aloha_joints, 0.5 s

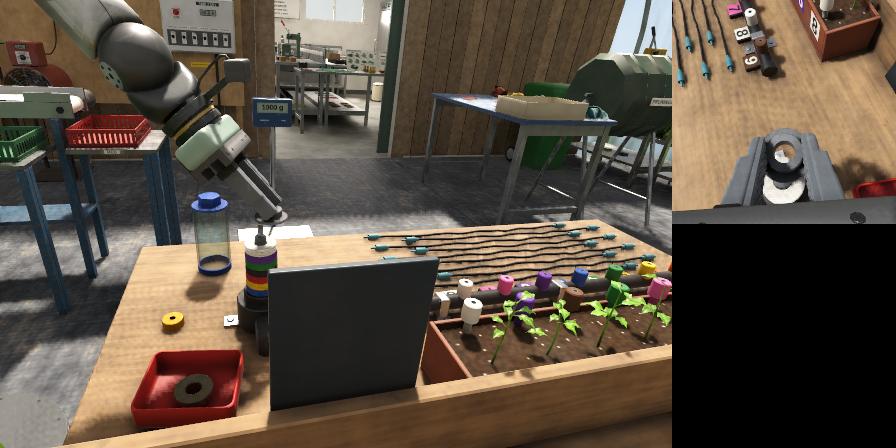R joints 28 37 6 98 34 5 -43, 678 -253 197, 64 -17 -75, -25 -97 1, 27. Torso joints 523. Camera 638 -741 397, 24 87 -42, 97 -24 6
[0.489, 0.653, 0.108, 1.710, 0.594, 0.080, -0.753, 0.25, 0.523]

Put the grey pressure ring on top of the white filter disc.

[0.504, 0.626, 0.136, 1.769, 0.596, 0.046, -0.754, 0.19, 0.523]
